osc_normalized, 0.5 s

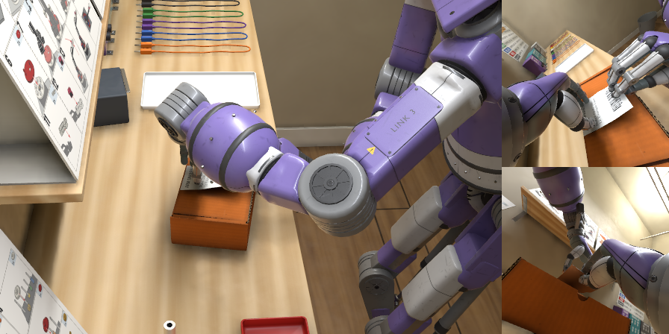R 397 67 95, 95 -8 -31, 31 -3 95, 0, tips 15 42 124, 20 54 125, 4 53 125, -12 49 121. L 473 63 92, 0 0 -100, -2 100 0, 34, tips 15 -22 124, 21 -71 125, 4 -72 125, -13 -72 122. Base. Camera 384 1090 909, 0 -79 -62, -100 -2 4

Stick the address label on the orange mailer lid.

[-0.001, 0.002, -0.007, 0.000, 0.000, 0.000, 1.00, -0.009, -0.051, 0.017, 0.001, 0.040, 0.014, 0.004, 0.023, 0.012, 0.000, 0.000, 0.000, -0.001, 0.015, -0.141, 0.033, -0.003, -0.003, 0.29, 0.000, 0.000, 0.000, 0.000, 0.000, 0.000, 0.000, 0.000, 0.000, 0.000, 0.000, 0.000, 0.000, 0.000, 0.000]
